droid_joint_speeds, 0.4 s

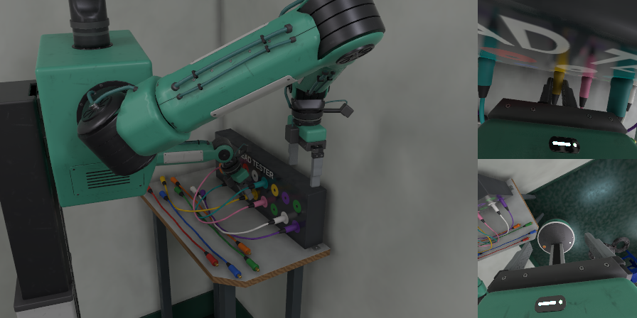R joints 124 26 -128 117 -69 59 -106, 489 -108 1221, 0 0 -100, 0 -100 0, 110. L joints -3 32 -4 95 30 -63 21, 537 423 865, 44 -3 -90, 22 -97 13, 18. Torso joints 858. Base. Camera 21 -1059 1738, 28 86 -42, 95 -31 0

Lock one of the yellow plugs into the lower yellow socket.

[0.00, 0.00, 0.00, 0.00, 0.00, 0.00, 0.00, 0.00, 0.00, 0.00, 0.00, 0.00, 0.00, 0.00, 0.00, 0.70, 0.000, -0.001, 0.000, 0.002]
